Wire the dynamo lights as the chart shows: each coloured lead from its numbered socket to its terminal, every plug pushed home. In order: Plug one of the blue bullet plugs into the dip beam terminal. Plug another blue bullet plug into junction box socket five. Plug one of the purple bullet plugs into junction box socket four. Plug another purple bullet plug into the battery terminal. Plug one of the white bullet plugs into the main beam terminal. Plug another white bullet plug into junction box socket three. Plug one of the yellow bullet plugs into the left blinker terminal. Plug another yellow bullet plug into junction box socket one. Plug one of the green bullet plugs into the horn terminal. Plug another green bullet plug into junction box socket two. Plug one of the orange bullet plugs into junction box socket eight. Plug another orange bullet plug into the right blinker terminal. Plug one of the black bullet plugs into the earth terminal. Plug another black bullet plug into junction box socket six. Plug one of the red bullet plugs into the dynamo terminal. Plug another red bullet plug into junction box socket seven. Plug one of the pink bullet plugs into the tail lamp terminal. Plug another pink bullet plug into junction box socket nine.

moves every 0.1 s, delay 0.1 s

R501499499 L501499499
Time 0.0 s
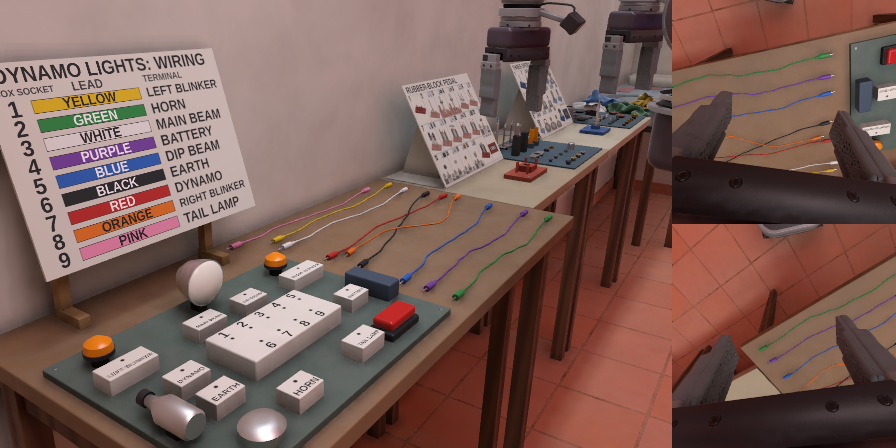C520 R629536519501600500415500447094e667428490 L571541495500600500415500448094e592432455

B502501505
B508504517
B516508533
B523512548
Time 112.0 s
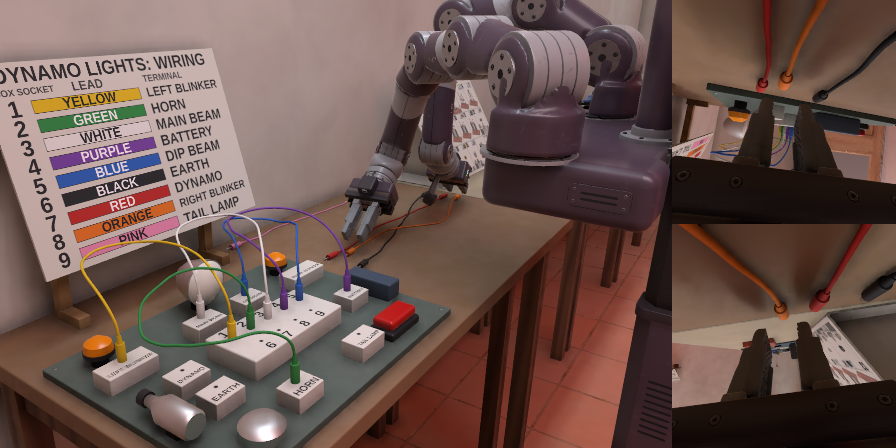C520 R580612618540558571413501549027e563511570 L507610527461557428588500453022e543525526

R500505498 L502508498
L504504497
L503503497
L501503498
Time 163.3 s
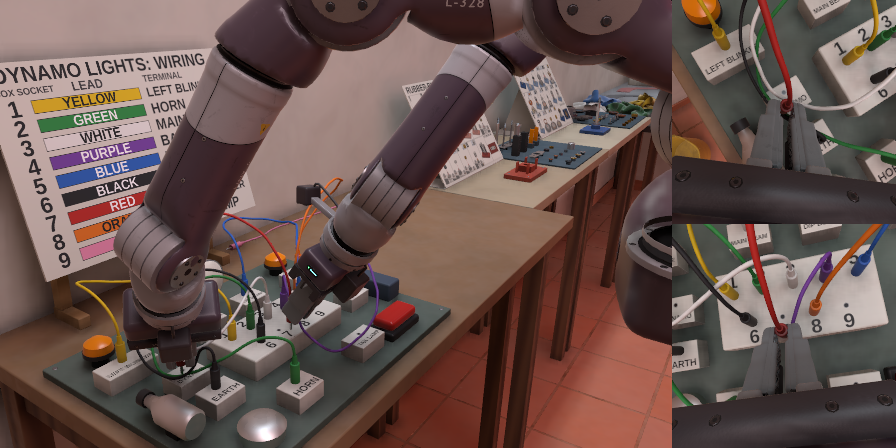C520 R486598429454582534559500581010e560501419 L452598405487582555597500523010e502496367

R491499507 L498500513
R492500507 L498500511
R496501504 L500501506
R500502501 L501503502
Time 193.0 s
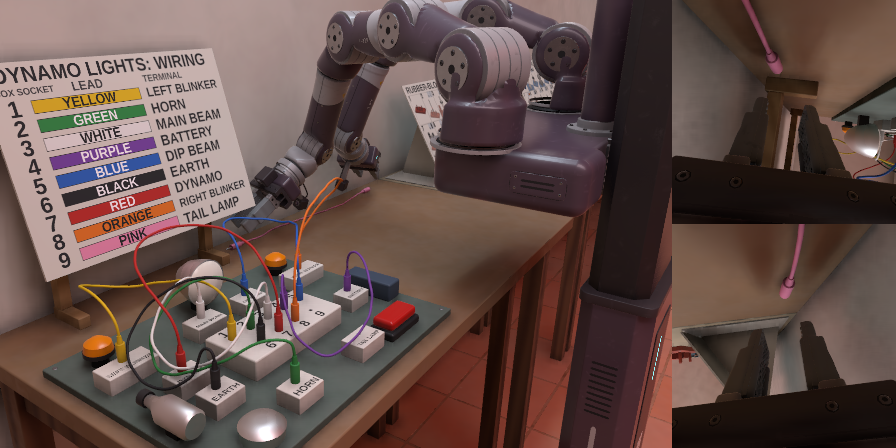C520 R523604630530557576407500536032e536511571 L451604532436557448563500422031e509514530

R499510503 L495509505
R499514503 L495513505
R499516502 L497515504500501500500
R500515501 L499515502
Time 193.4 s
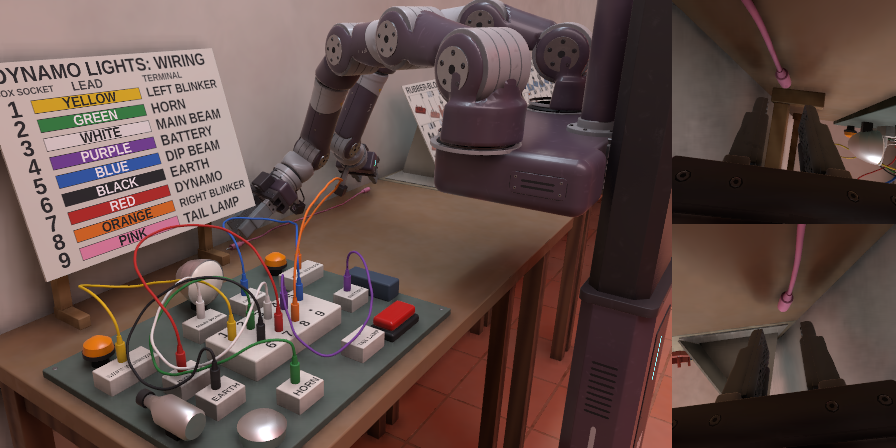C520 R522609632530557576407500536032e536517572 L449609535436557448563500422031e508522530

R500512500 L500513500
R500508499 L500508499
L500503499
R501500499
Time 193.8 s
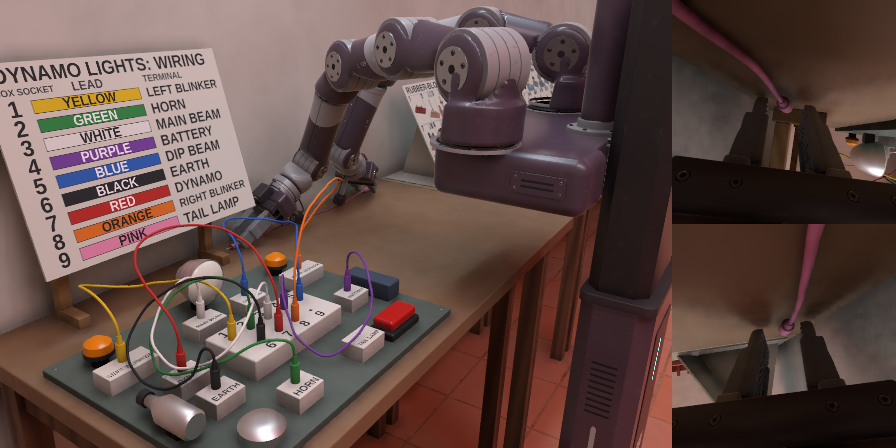C520 R522614632530557576407500536032e536521572 L448614535436557448563500422031e508526530

hold
hold
R501499499500500500468 L501499500500500500468
hold
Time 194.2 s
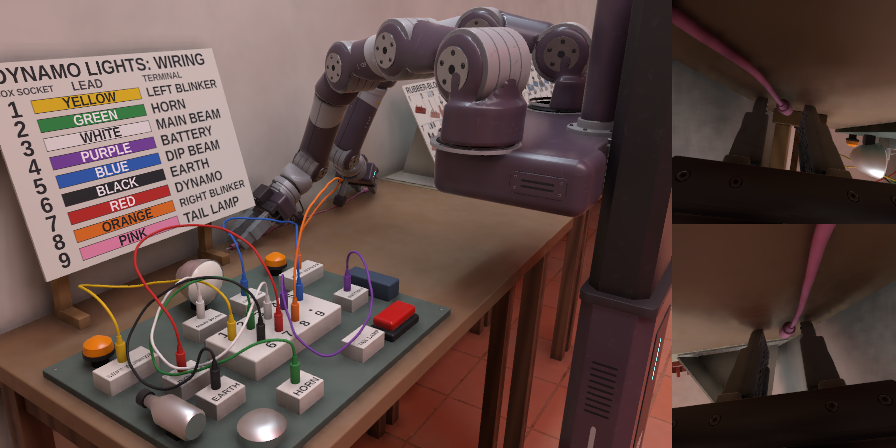C520 R522615632530557576407500536012e536521572 L448614535436557449563500422011e509526530

hold
hold
hold
hold
hold
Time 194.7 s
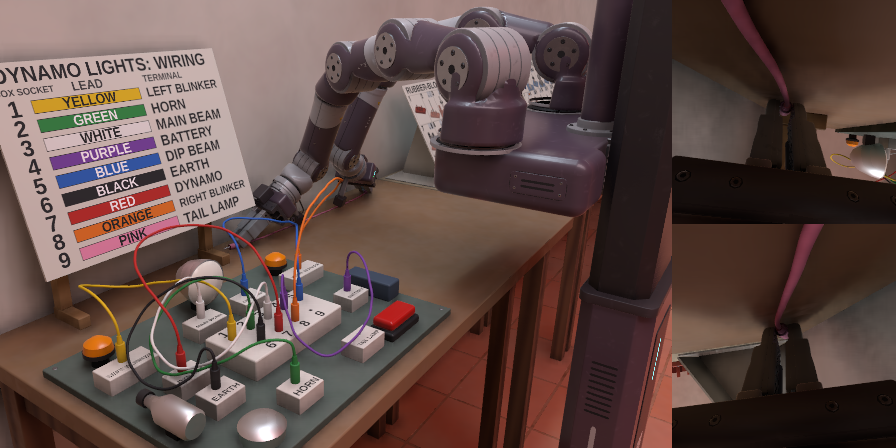C520 R522615632530557576407500536011e536521572 L448614535436557449563500422010e509526530

hold
L501499498
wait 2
L501499499
hold
R502497499 L503497499
R507489497500502502500 L512489498
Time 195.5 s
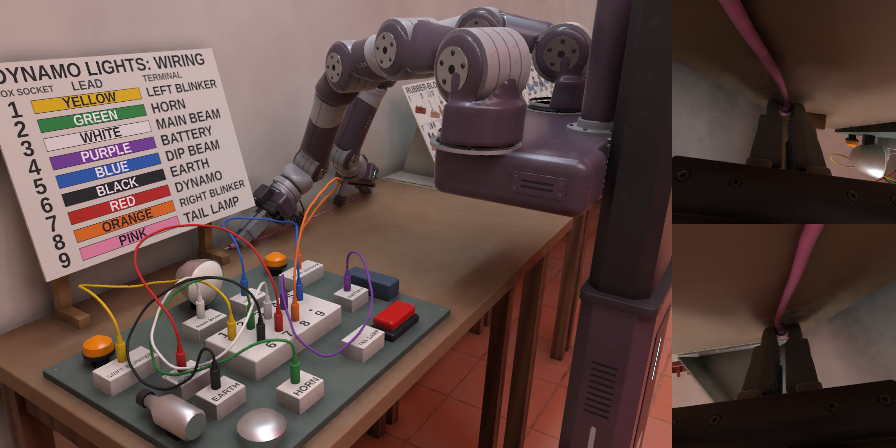C520 R522614632530557576407500536011e536521572 L449614535436557449562500422010e509525530

R512481495501505505500 L522481497501500501500
R512479494503511513500 L524479496507496505500
R508479494505515520500 L521480496514491509500
R504482493504516523500 L516482497518489509500
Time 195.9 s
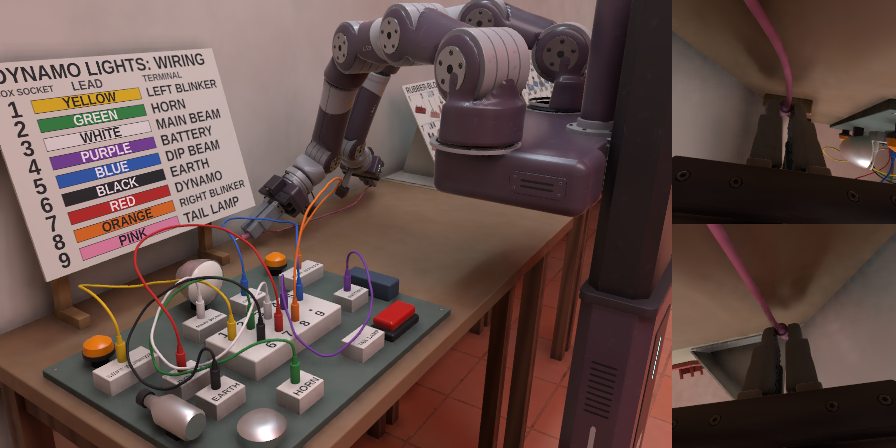C520 R526606630529560575414481548011e537510572 L458606534434558452566513426010e513513531

R502483493504516525500 L514483498520489508500
R501484493503515525500 L512484497521489508500
R500485493502515525500 L510485497522489507500
R499486493501515525500 L509486498522489505500
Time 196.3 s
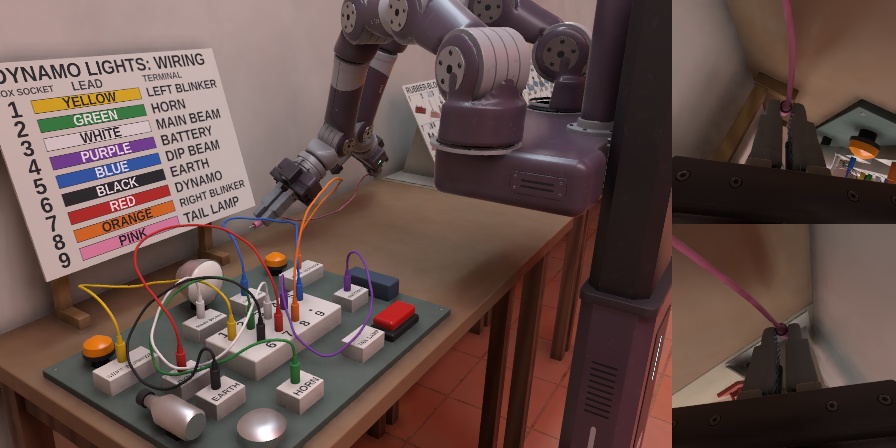C520 R526600628523565572437454562011e541499571 L463600533434563459573538443010e516500529

R498487493500515526500 L508486498523488504500
R497487492499515525500 L507487498523488502500
R496485491497514525500 L507486498523489500500
R494481489494512525500 L508482497524490497500
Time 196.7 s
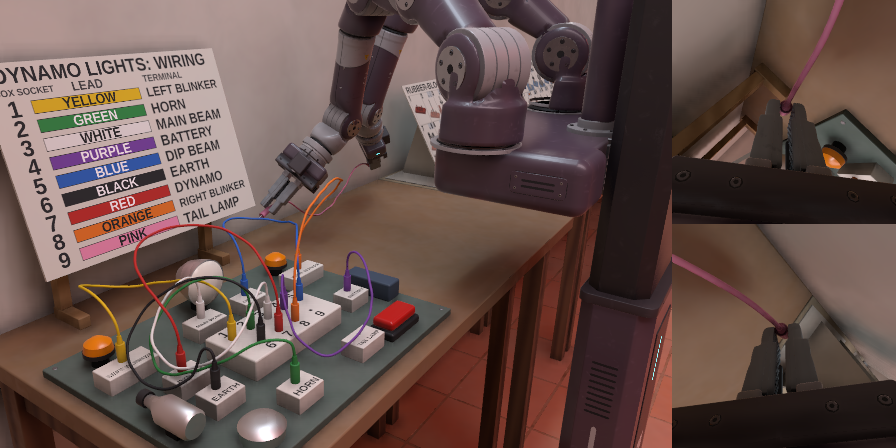C520 R525595625512572568474436572011e546490570 L466594533437573472578557473010e517488523

R492477486491510526500 L509477496526492494500
R489475482489508526500 L508475495527493491500
R487474480487506525500 L507474495526492489500
R484473480485506524500 L505474494525491488500
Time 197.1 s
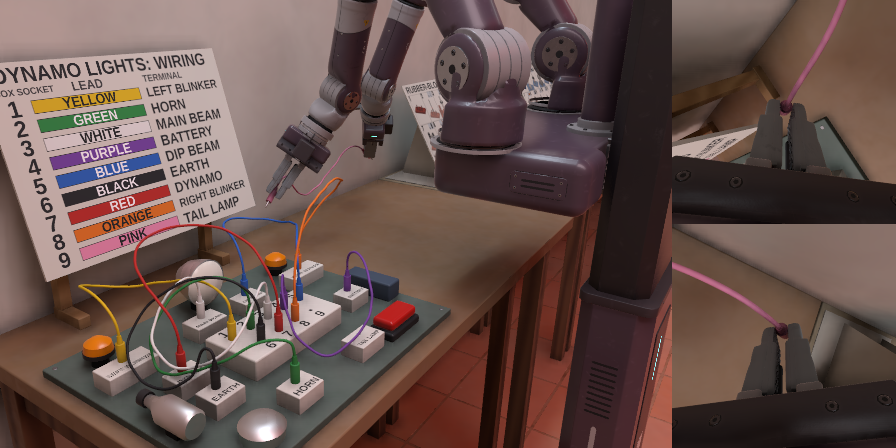C520 R521585618491582557510443582011e556476567 L469585532447585496585553505010e518472507

R483473478484505522500 L503474494525491487500
R480471474482501520500 L501472493524495485500
R477470468481494518500 L500470491522501485500
R475470465483485514500 L498470489519509487500
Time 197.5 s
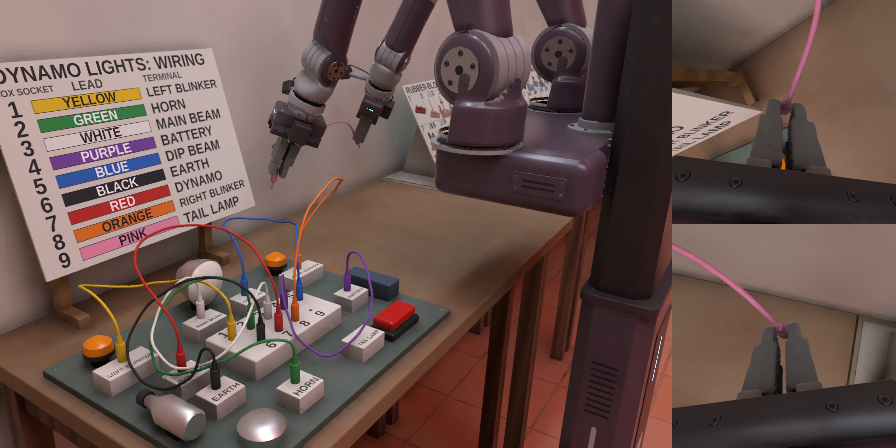C520 R511572606463587534527475593011e567466564 L471571529467590528592525529010e519461489

R475471463486477510500 L496472489516515489500
R475475461487473507500 L496477487513519490500
R476479459488471506500 L496480486511521490500
R478483459492471505500 L496485483509521493500
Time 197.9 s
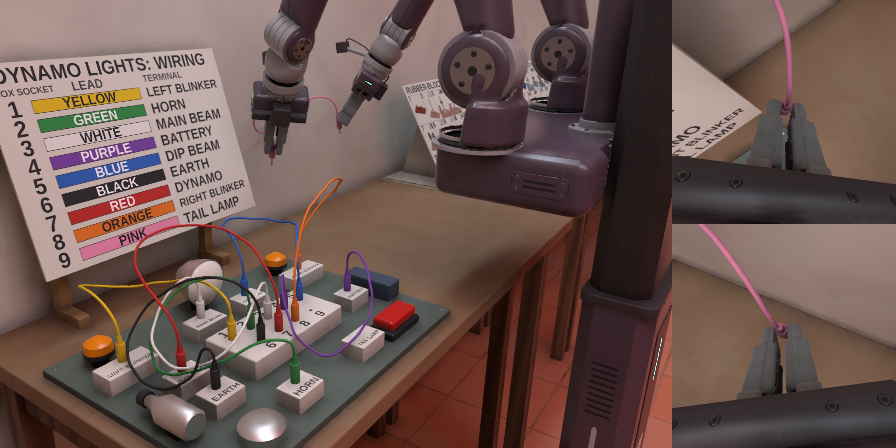C520 R501562591448585504498494600011e569460564 L469561524488586549599507511010e513456478

R479486459495471504500 L496489481507519496500
R482490462497477503500 L497493482504511498500
R485494468498485502500 L497497484502504498500
R492497481499493501500 L498498491
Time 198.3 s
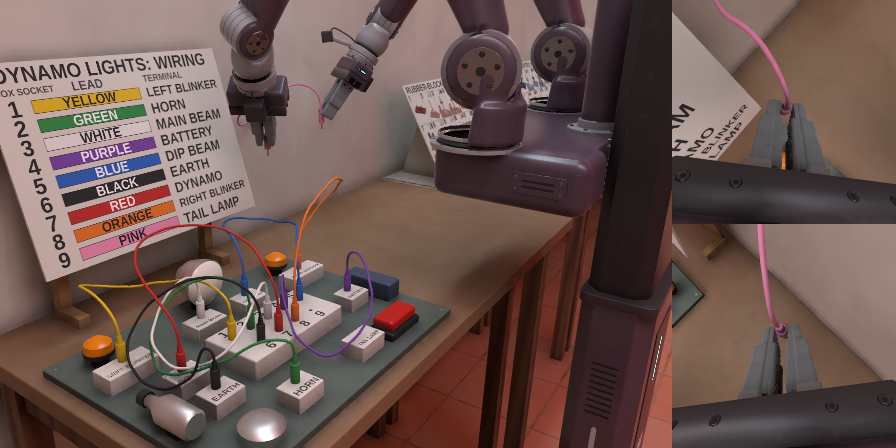C520 R492557573447582478462500592011e565460562 L468557515506582557599500490010e508457472

L500499497
R500499500
hold
hold
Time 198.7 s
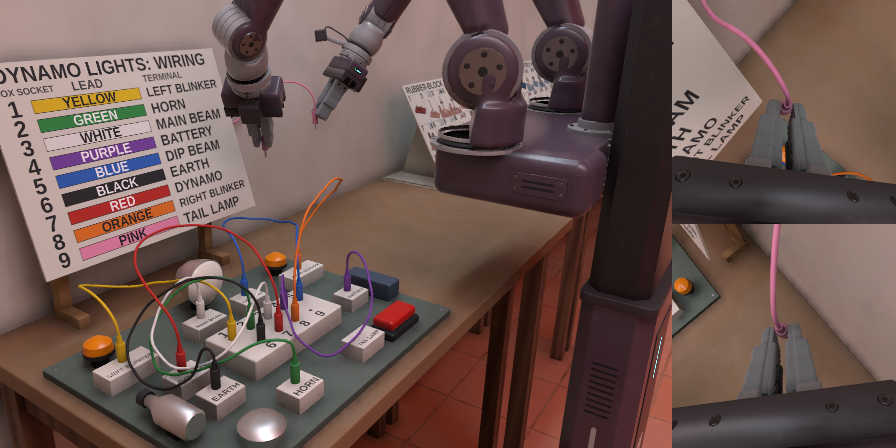C520 R491557571448582476460501592011e565461562 L467557514506582557599500490010e508457472

L501499500
hold
L501499501
hold
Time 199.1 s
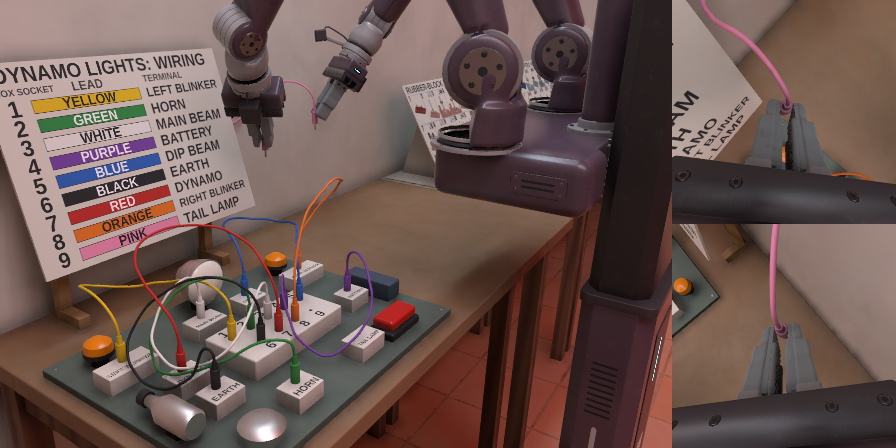C520 R491557571448582477460500592011e565461562 L467557515506582557599500490010e508457472

hold
L502499500
hold
B498501500
B493505500
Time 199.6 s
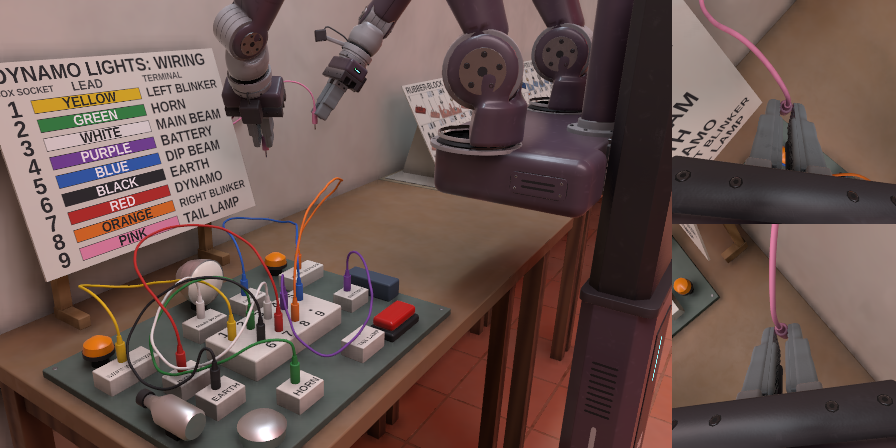C520 R491557571448582476460501592011e565461561 L467557515506582557599500490010e508457472

B485510500
L502498497500500500500 B477514500
B469519500
B463524500
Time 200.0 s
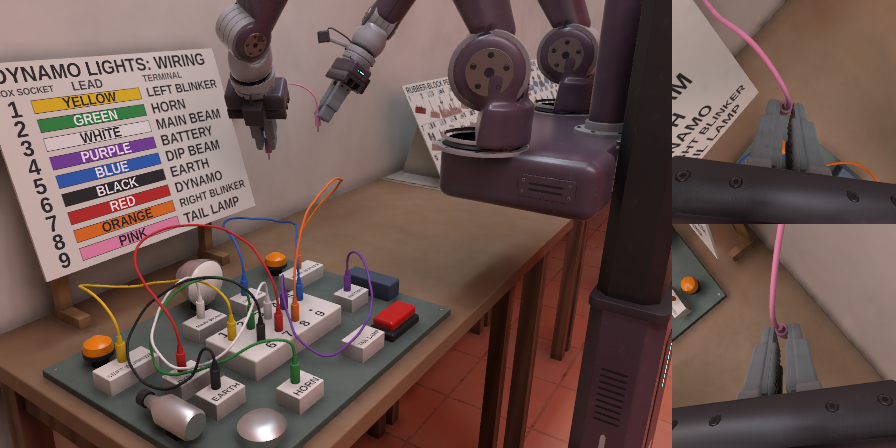C520 R494557563448582476460501592011e569460551 L471557507506582557599500490010e512457461

B457527500
B452530500
B448533500
B445535500
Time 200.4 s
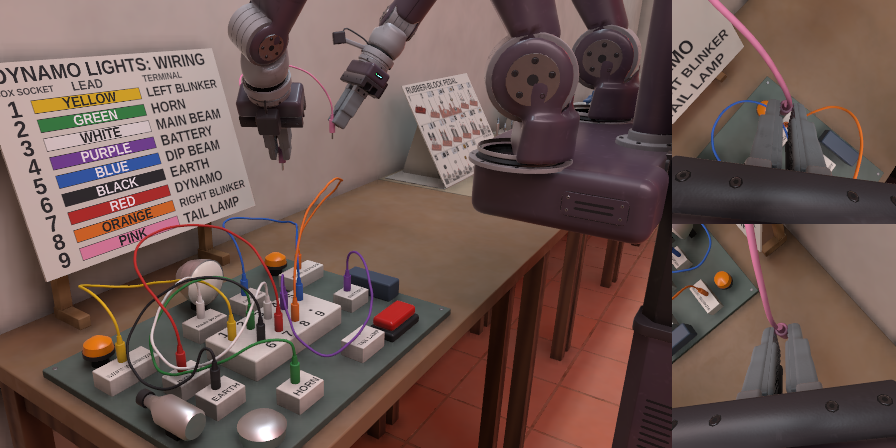C520 R503557541448582476460501591011e578460528 L479557485506582557599500490010e521457438

L501499498 B443536500
B441537500
B442536500
B444535500
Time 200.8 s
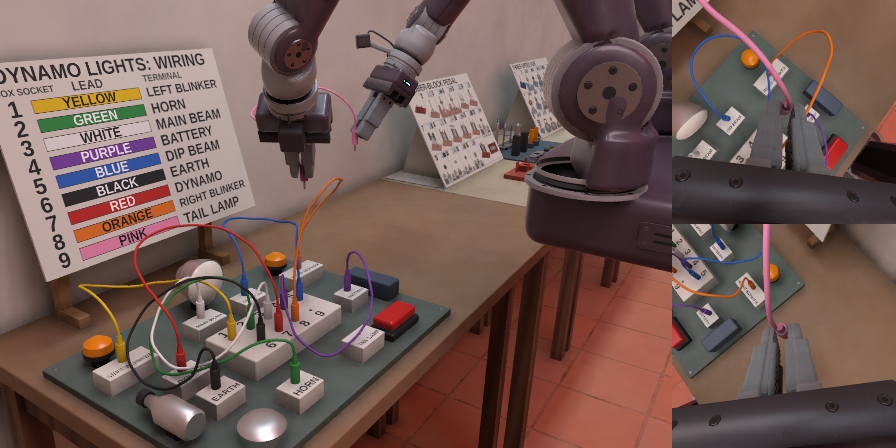C520 R515557510448582477460500592011e588461500 L491557453506582557599500490010e531457410

B447534500
B451531500
B455528500
B461524501
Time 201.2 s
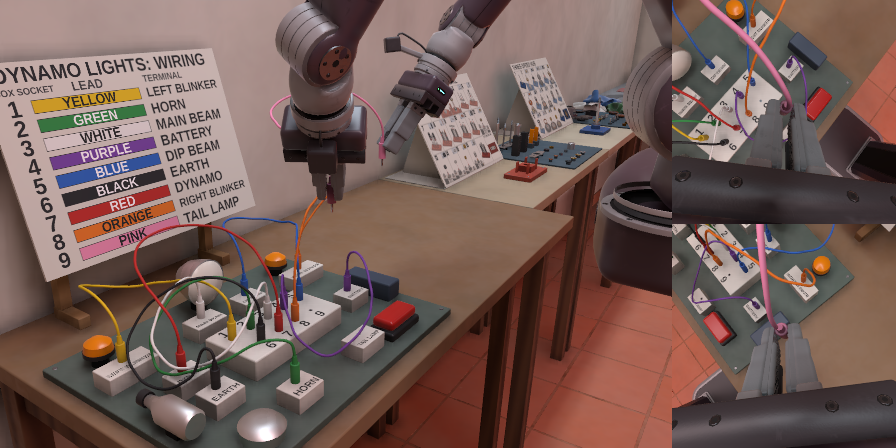C520 R524557485448582477460500592011e598461476 L500557429506582557599500490010e541458386

B467521500
B475516500
B482511500
B491506500
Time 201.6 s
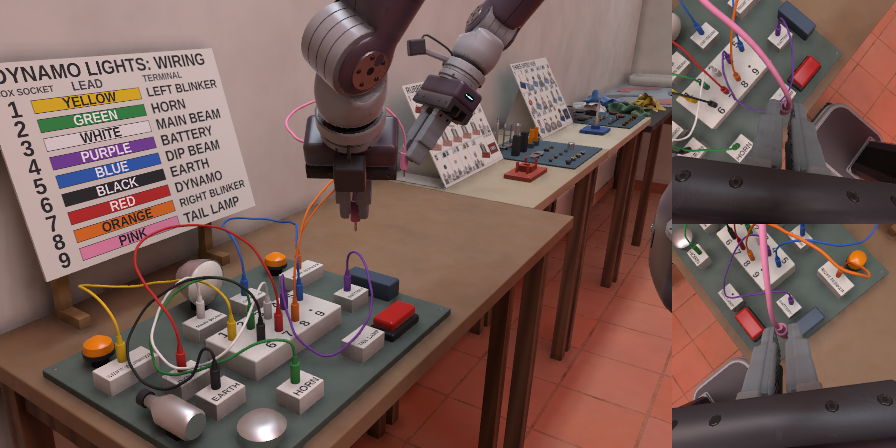C520 R529557472447582477460500592011e603461463 L506557415506582557599500490010e546457373

hold
hold
hold
hold
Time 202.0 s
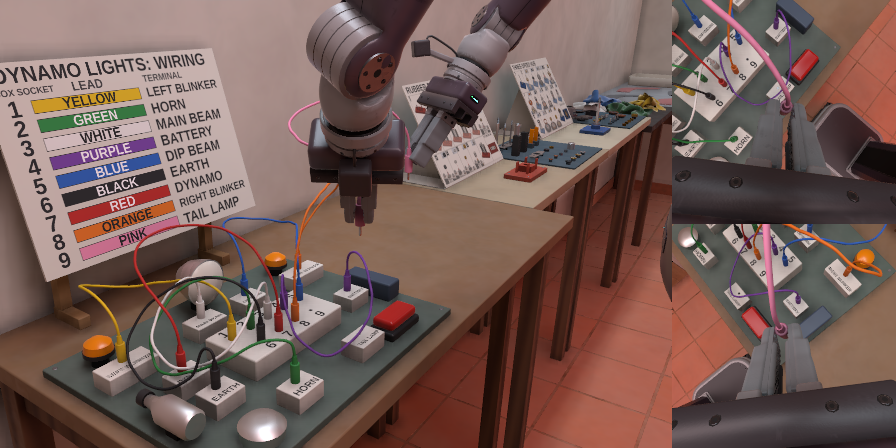C520 R529557472448582476460501592011e603461462 L506557416506582557599500490010e546458373

hold
hold
L501499500
hold
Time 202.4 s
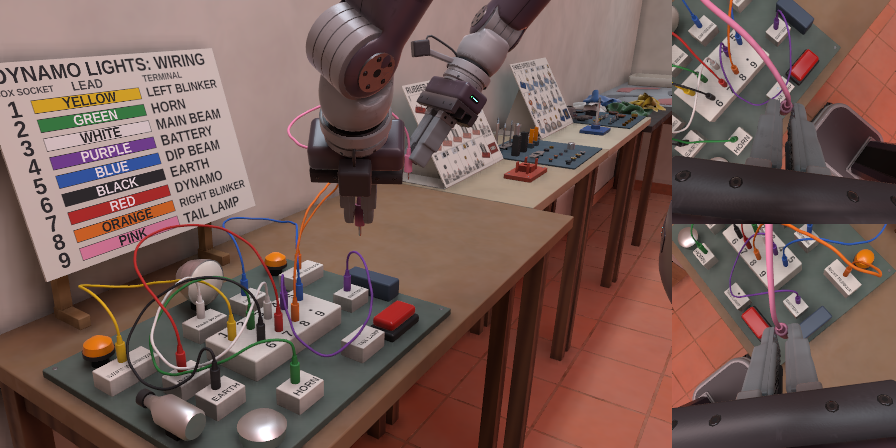C520 R529557472448582477460500591011e603461462 L506557415506582557599500490010e546457372

hold
hold
hold
R492499492 L502499503
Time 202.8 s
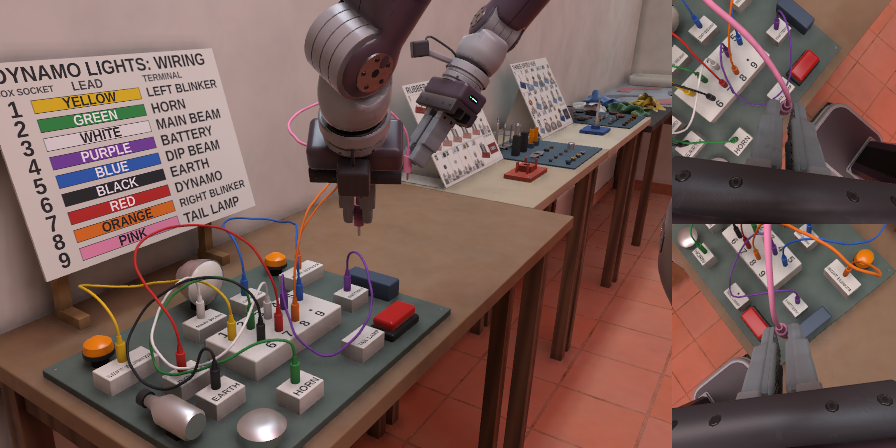C520 R529557472448582477460500591011e603461462 L506557415506582557599500490010e546457373

R481500485 L502500507
R473501479 L501501510
R468501476500500501500 L501502512
R467504474499500502500 L502505512501500500500
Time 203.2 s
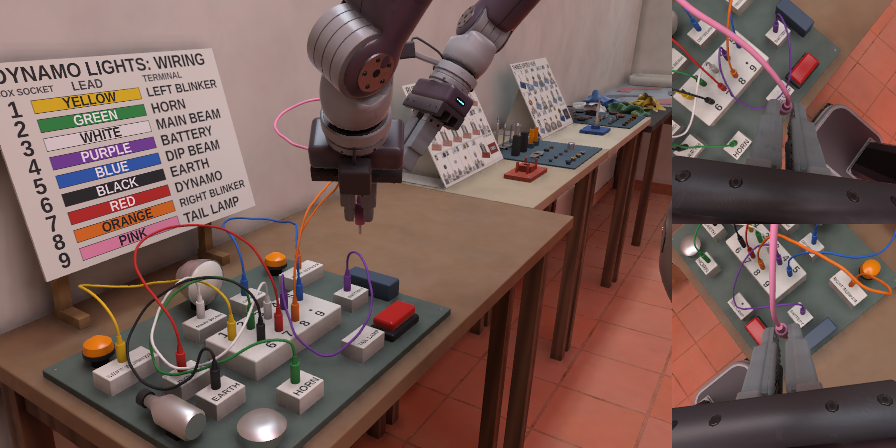C520 R520558465448582477460501591011e596464459 L506558419506582557599500490010e545458375

R468508475499500503500 L502509512
R470515477 L502515511
R473522479 L502522510
R478529483499501503500 L501529507501500500500
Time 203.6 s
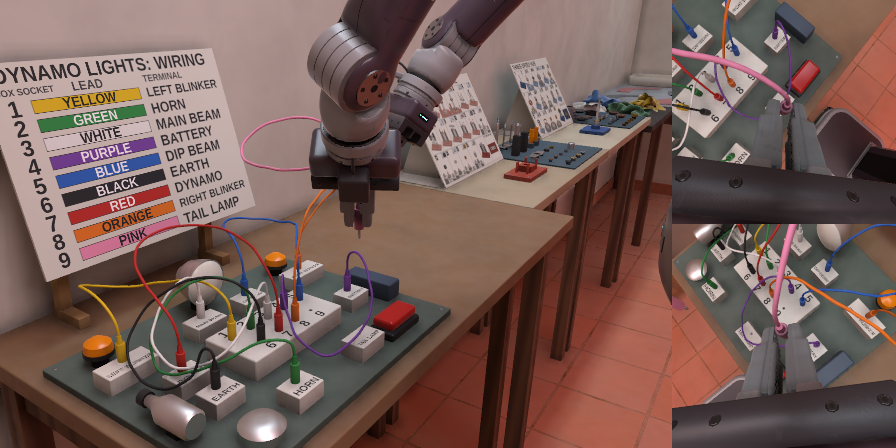C520 R506564455447581476459500591011e586472455 L506564424506582557599500489010e541463378

R483534487 L502534505
R489538492 L503538504
R494541494 L502540503500500501500
R498542497 L502541501
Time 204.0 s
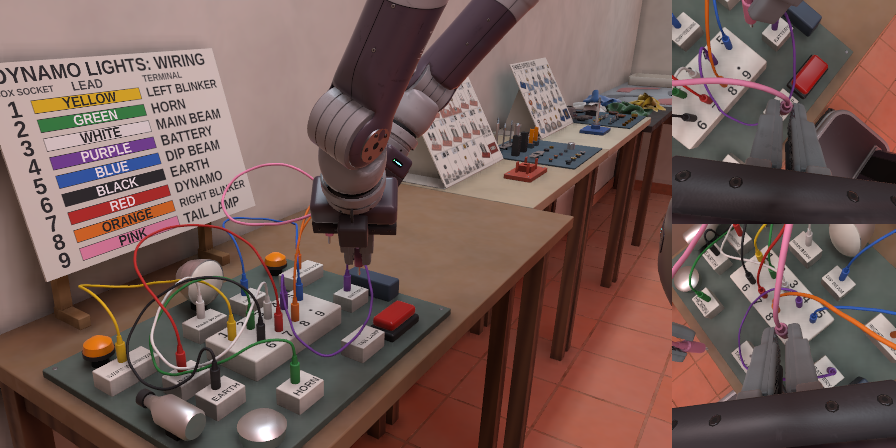C520 R499580450445580476460501592011e578486453 L506580427507581558599499489010e533474382

R500540499 L502540500
R501534500 L502534499
R502525501 L502525499
R502513501 L502512499
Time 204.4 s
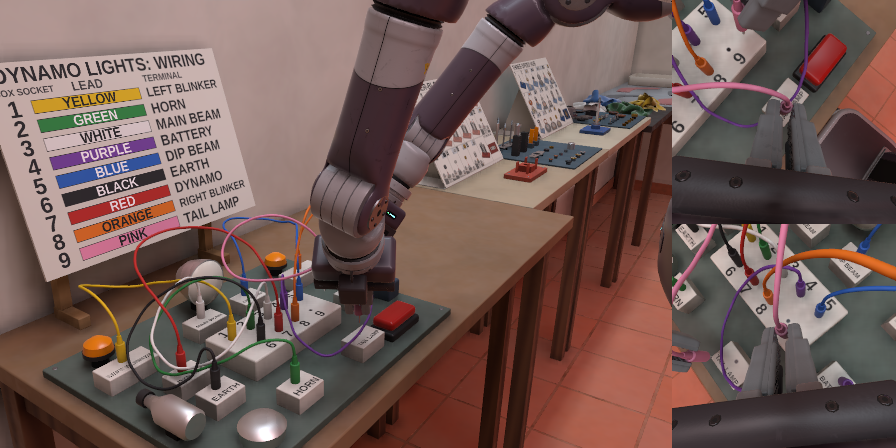C520 R498597449445580476460500592011e575498454 L506597427507581558599500489010e528487384

L502503500
hold
L501499500
R502499500
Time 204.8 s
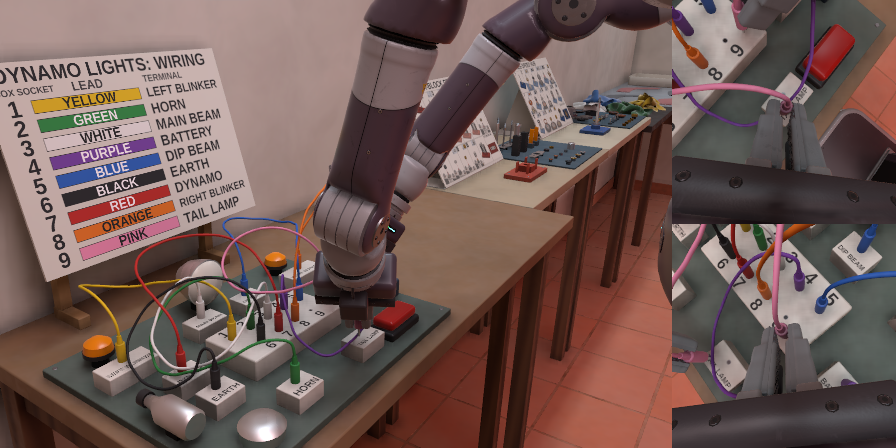C520 R498598449445580476460500592011e575499454 L506598427506581558599500489010e528487384

hold
hold
R501498500 L502498500
R499498499 L501496500
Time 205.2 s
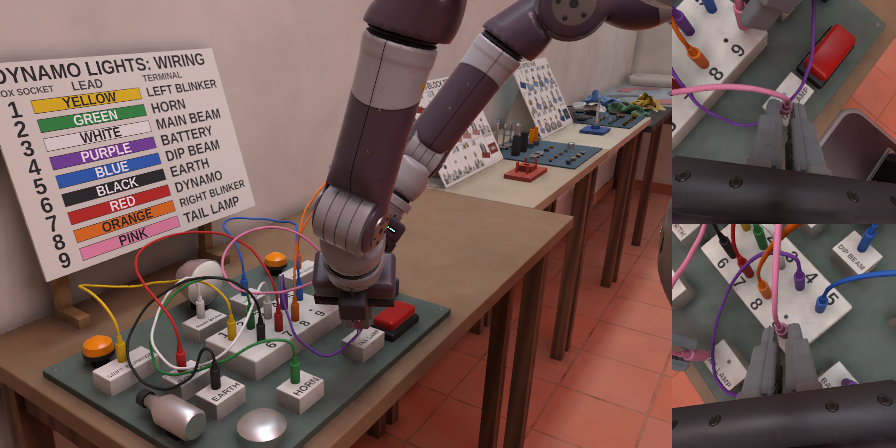C520 R498598449445580476460500592011e575499454 L506598427506581558599500489010e528487384

R496499498 L500493502
R495500498 L498494507
R494499498 L498497511
R493500497 L502501512
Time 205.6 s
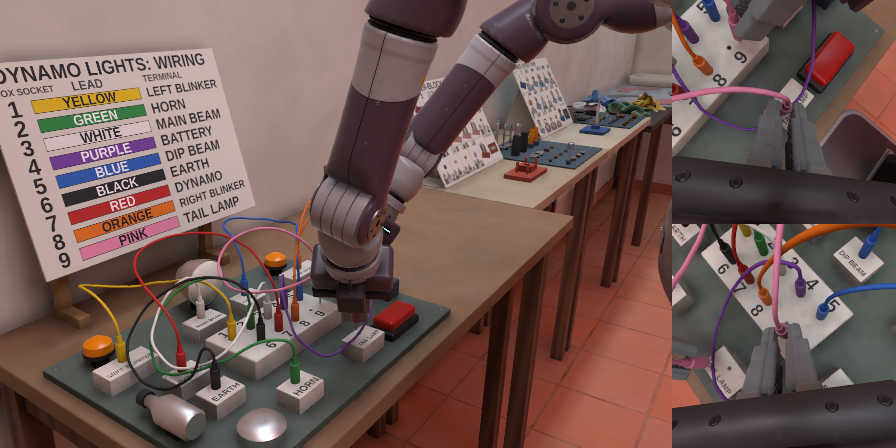C520 R495598448445580476460500592011e573500453 L505596430506581558599500489010e528486386

R492501497 L506503510
R495501498 L506505505
R499502499 L503507502
R501504500 L502507500
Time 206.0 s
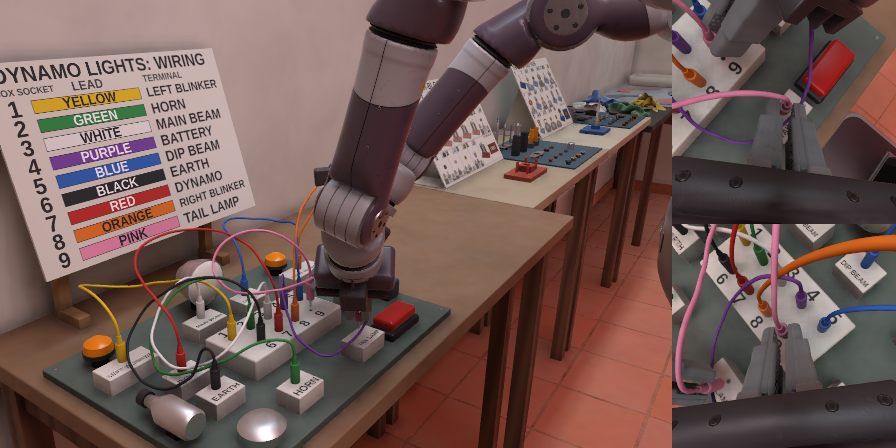C520 R492599447445580476460500592011e572503453 L506599432507581558599500489010e528489388

R502505501 L502505500
R502504501 L502505500
R502505500 L502505500
hold
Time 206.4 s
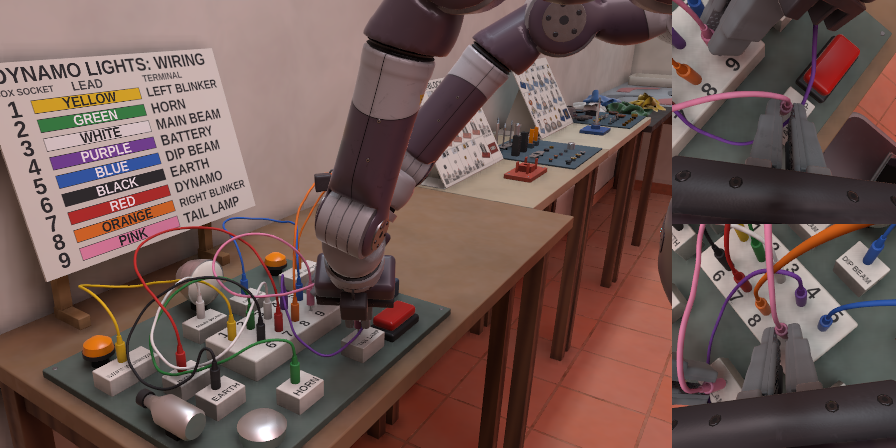C520 R492601447445580476460500592011e571504453 L507601432506581559599500489010e527491388

hold
hold
hold
R502504500 L502503500
R502507500 L502507500
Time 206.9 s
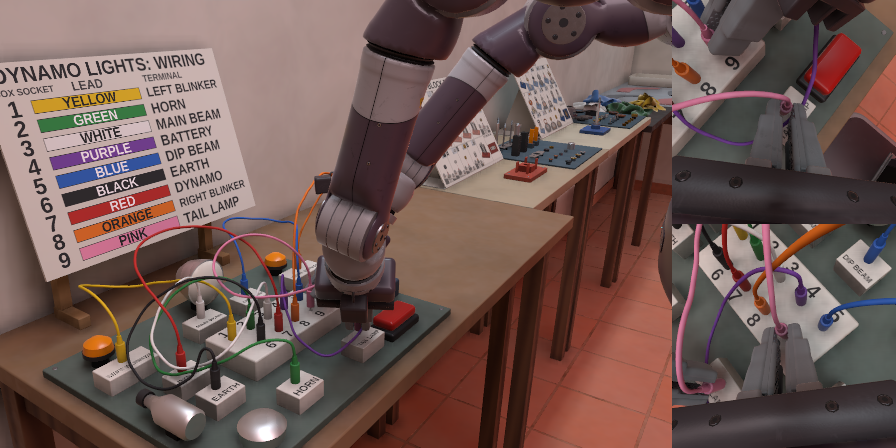C520 R492602447444579476460500592011e571505453 L507602432506581559599501489010e527492388

R502509500 L502508500
R502511500 L502509500
L502509500
hold
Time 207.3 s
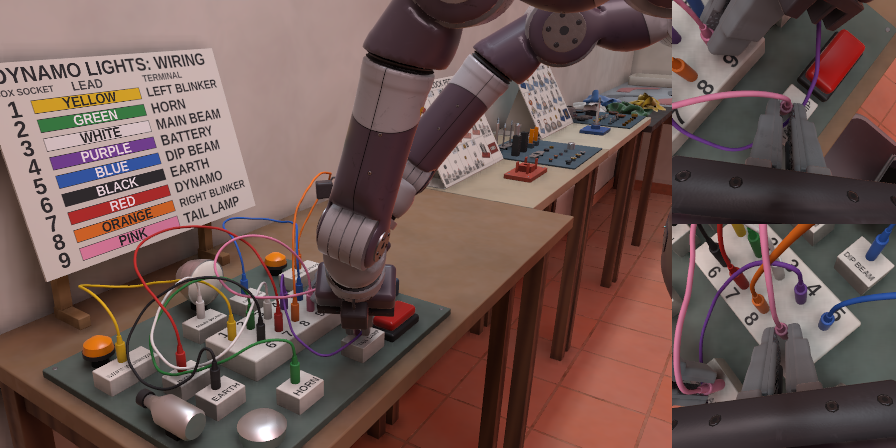C520 R492604447444579476460500592010e571507453 L507604432506580560599501489010e526494388

L501505500
hold
hold
R502502500 L501501500
R502498500 L501498500
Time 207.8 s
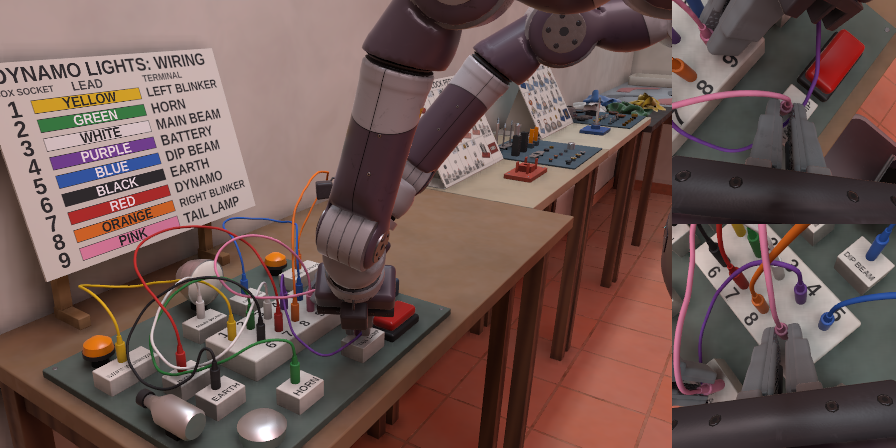C520 R492604447444579476460500592010e571507453 L507604432506580559599500489010e526493388

R502497500 L501497500
hold
hold
hold
R502497500500500501514 L501497500500500500514
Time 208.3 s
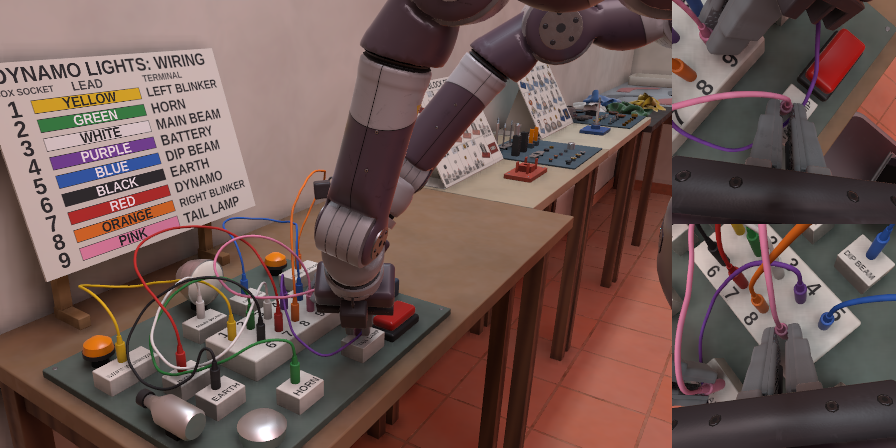C520 R492604447445580476460500592010e571506453 L507604432507581558599500489010e527493388

R502497500500500501512 L501497500500500500512
hold
hold
R503498500 L501498499
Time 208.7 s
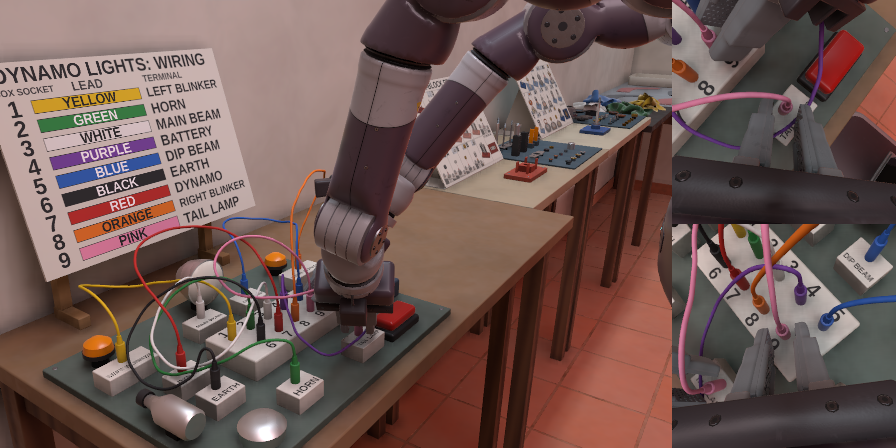C520 R492603447444579476460500592022e571506453 L507603432507581558599500489022e527492388

R507490502 L501489494
R513480504 L501479488
R520467506 L502467482
R525459506 L503459478
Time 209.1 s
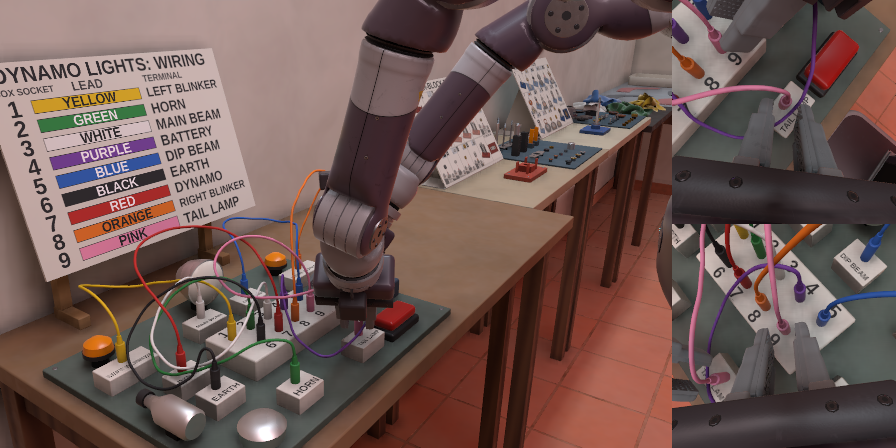C520 R497595449444579476460500592022e575497454 L506595427506581558599500489022e529484384

R526456504 L505455478
R525455503500499499540 L505454479500500500540
R524454502500499499540 L506454479500501500540
R524455500500500499540 L507454480500501499540
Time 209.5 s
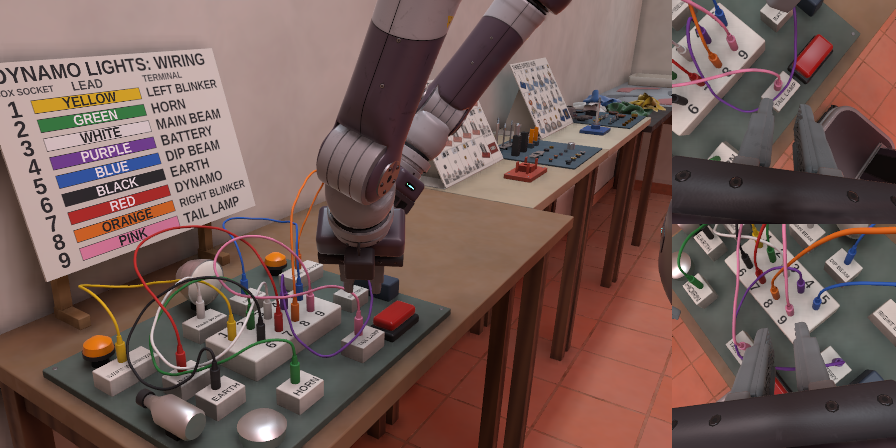C520 R507575451444579476460499592061e586478454 L508575417506581558599501489061e538468375

R523454499500500499533 L508454481500500499533
R522456499 L508456482
R519464499 L508463485
R514473499 L506472489
